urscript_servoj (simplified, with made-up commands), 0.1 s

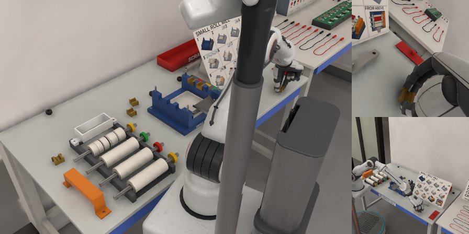R joints 90 46 77 -17 21 10, 68 -793 828, 0 -3 -100, -10 -99 3, 24, tips 22 45 175, 34 90 178, 9 90 177, -14 57 85, -30 57 77. Torso joints 470. Base. Camera -212 651 1762, 39 -67 -63, -86 -50 0
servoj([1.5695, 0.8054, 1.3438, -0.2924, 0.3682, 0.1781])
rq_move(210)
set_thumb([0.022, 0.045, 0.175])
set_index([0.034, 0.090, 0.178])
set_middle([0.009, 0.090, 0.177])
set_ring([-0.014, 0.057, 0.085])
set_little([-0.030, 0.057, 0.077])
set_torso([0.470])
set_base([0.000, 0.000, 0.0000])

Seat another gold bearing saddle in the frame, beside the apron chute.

servoj([1.5396, 0.7189, 1.4305, -0.3817, 0.3728, 0.2937])
rq_move(238)
set_thumb([0.023, 0.058, 0.172])
set_index([0.033, 0.083, 0.176])
set_middle([0.009, 0.084, 0.175])
set_ring([-0.015, 0.058, 0.081])
set_little([-0.030, 0.058, 0.074])
